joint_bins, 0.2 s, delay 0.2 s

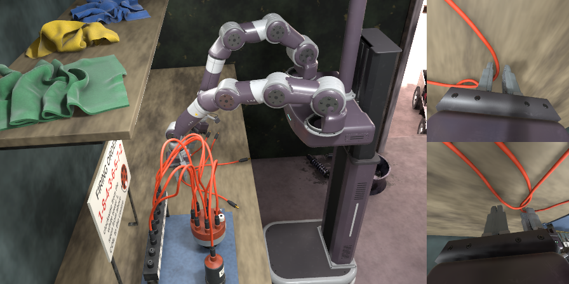R joints -8 49 33 80 -68 -13 42, 538 -80 886, 36 25 -90, -58 81 0, 1. L joints -14 85 2 50 0 43 -70, 578 64 832, 1 0 -100, 99 11 1, 23. Torso joints 817. Base. Camera 409 1218 1831, 2 -81 -58, -100 2 -6

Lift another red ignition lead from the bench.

129 133 129 123 129 128 126 15 128 126 129 130 128 128 128 63 128 128 128 128
